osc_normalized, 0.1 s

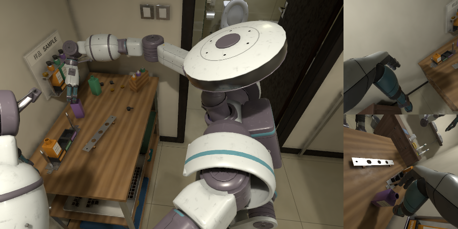R 895 -306 989, 31 13 -94, -39 92 0, 70, tips 21 13 153, 34 103 155, 9 104 154. L 608 307 1306, 0 0 -100, -100 0 0, 119, tips 21 14 152, 30 -130 154, 6 -130 154. Base. Camera 157 497 1761, 14 -70 -70, -98 -20 1

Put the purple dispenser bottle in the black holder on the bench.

[0.000, 0.000, -0.069, 0.000, 0.000, 0.000, -0.18, 0.000, 0.000, 0.000, 0.000, 0.000, 0.000, 0.000, 0.000, 0.000, 0.000, 0.000, 0.000, 0.000, 0.000, 0.000, -1.00, 0.000, 0.000, 0.000, 0.000, 0.000, 0.000, 0.000, 0.000, 0.000, 0.000, 0.000, 0.000]
